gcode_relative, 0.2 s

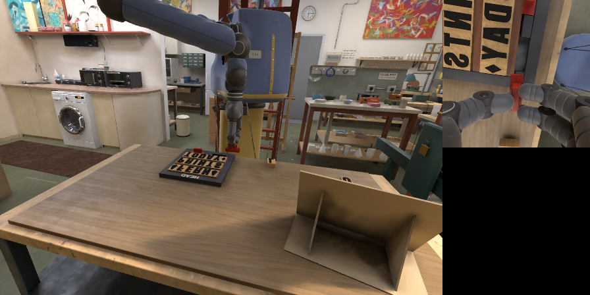R 542 -277 971, 0 0 -100, -92 39 0, 5, tips 0 -15 159, 15 12 160, -15 12 160. Base. Camera 1318 -522 1266, -90 23 -36, 24 97 3

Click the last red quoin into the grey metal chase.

G91 G1 X-19.9 Y-33.7 Z-6.0 A-0.1 B0.3 C-3.5 S0.0
